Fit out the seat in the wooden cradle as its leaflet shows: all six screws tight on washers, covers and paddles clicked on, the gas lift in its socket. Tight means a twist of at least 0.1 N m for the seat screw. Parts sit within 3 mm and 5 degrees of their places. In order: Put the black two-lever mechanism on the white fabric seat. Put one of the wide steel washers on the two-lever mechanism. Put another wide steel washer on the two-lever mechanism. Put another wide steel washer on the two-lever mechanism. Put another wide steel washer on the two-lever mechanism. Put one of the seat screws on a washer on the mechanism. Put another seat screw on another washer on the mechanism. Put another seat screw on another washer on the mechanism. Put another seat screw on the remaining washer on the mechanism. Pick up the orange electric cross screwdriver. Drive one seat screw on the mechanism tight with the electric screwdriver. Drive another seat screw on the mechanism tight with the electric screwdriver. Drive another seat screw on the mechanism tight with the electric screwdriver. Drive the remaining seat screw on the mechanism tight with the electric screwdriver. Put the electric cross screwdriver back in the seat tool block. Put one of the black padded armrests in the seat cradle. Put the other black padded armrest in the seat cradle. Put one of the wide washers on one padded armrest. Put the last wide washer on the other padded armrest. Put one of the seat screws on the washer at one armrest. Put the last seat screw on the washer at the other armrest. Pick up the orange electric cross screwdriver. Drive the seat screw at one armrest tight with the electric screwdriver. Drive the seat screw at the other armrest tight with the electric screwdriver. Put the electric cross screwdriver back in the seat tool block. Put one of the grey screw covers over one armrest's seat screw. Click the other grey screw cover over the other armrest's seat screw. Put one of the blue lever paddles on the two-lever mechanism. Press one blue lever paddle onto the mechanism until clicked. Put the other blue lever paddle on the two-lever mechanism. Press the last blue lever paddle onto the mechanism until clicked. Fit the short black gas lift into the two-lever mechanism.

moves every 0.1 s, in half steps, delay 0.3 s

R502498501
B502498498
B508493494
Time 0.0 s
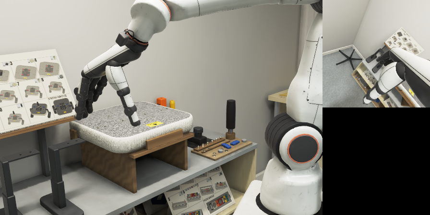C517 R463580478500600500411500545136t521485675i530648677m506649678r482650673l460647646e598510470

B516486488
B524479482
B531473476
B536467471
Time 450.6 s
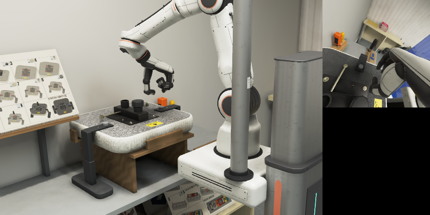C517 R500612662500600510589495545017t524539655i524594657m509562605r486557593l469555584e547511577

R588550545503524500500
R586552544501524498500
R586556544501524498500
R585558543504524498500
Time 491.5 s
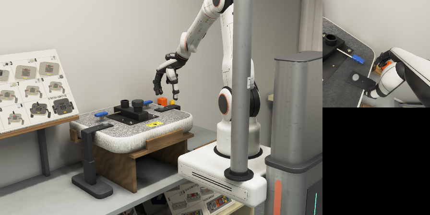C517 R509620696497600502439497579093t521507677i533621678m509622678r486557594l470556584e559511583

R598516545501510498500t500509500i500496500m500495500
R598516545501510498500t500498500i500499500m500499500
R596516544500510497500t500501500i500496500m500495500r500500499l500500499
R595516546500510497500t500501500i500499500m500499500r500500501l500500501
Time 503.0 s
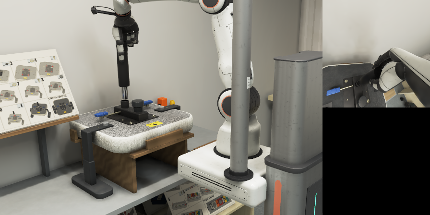C517 R456569665500600501497499600036t521538676i534595678m509596678r486561579l469560572e547511574

R501504498
R503504500
R504502498
R504498498
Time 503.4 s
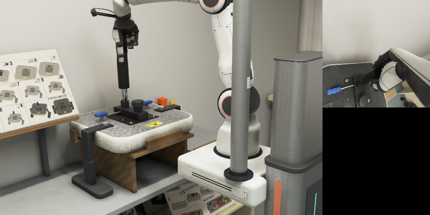C517 R456571665500600501497499600036t521538676i534595678m509596678r486561579l469560572e547511574

hold
hold
hold
hold
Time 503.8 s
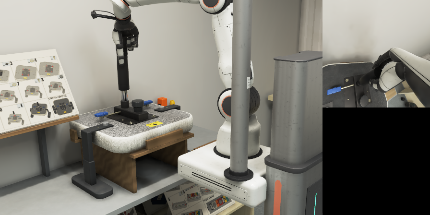C517 R456572665500600501497499600036t521538676i534594678m509596678r486561579l469560572e547511573

hold
R504504501
R505516503
R505522503
R504520501
R504512501
R503506500
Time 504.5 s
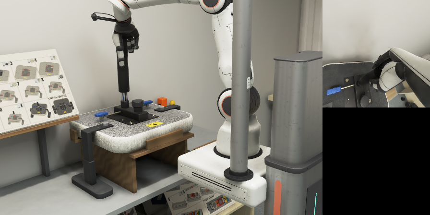C517 R456576666500600500497500600036t521538676i534594678m509596678r486561579l469560572e547511574

hold
hold
hold
R503494500
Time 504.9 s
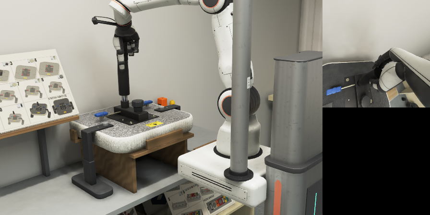C517 R456578666500600500497500600036t521538676i534594678m509596677r486561579l469560572e547511574

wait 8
R503500500500500500500t502521495i498490497m500490496
R504504501t501500500i500499500m500499500
R506506499t500499500i500501500m500501500r501500500l499500500
Rt500499500i500502500m500502500
Rt500499500i500502500m500502500
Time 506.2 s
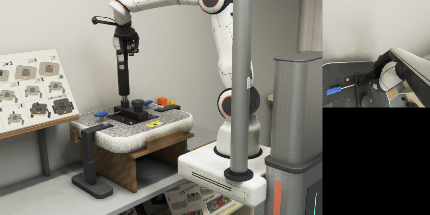C517 R456578666500600500497500600038t522536677i534595678m509596678r486561579l469560572e547511574

Rt500499500i500503500m500503500r499500500l501500500
Rt500492500i500509500m500508500r499500504l501500502
Rt500487499i500513500m500512500r499498505l502497505
Rt500490500i500510500m500509500r500497510l502497508
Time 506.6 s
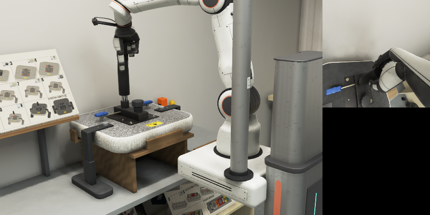C517 R456579666500600500497500600042t522534677i534597678m509598678r487561579l467560572e547511574

Rl501498504
Rr500500505l501497505
Rr500500503l501498504
Rr500500503
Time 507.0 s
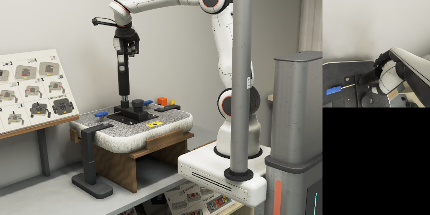C517 R456579666500600500497500600066t522523676i534610678m509610678r486558587l469557579e547511574

Rr500500503l500500502
Rr500499502l500501502
hold
R503492500
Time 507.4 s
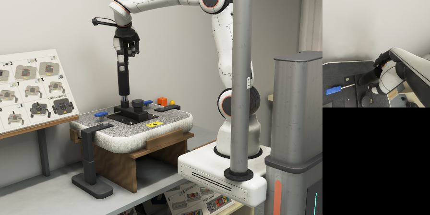C517 R456579666500600500497500600066t522522677i534610678m509610678r486558593l470555583e547511574

R503480500
R503460500
R504438498
R518424496
R543422489
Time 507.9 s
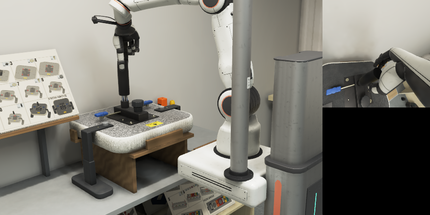C517 R456575666500600500497500600066t522522677i534610678m509610678r486557594l470555585e547511574

R566428483
R582436478
R583444476
R576450480
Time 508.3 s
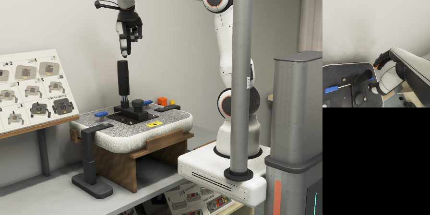C517 R464559664500600501497499600066t522522677i534610678m509610678r486557594l470555585e553509570

R560460484
R541474490
R522488493
hold
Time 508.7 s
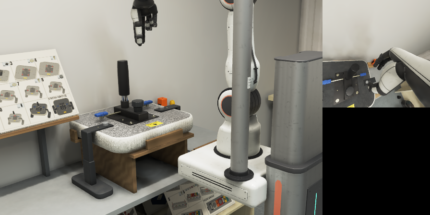C517 R478549660499600501497499600066t522522677i534610678m509610678r486557594l470555585e562508564

hold
hold
hold
hold
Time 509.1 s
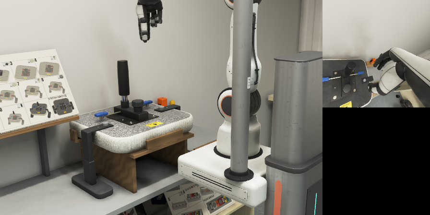C517 R482547659500600500497500600066t522522677i534610678m509610678r486557594l470555585e565508561

R502500501
hold
hold
hold
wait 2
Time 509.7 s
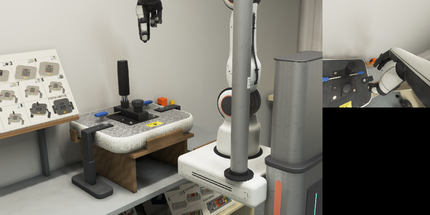C517 R482547659500600500497500600066t522522677i534610678m509610678r486557594l470555585e565508561

hold
hold
hold
hold
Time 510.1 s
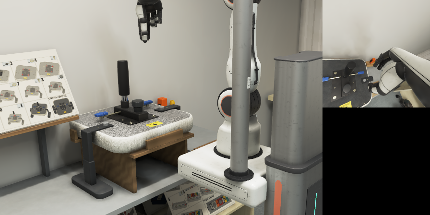C517 R482547659500600500497500600066t522522677i534610678m509610678r486557594l470555585e565508561

hold
hold
hold
hold
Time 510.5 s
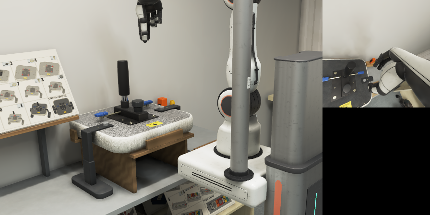C517 R482547659500600500497500600066t522522677i534610678m509610678r486557594l470555585e565508561

done
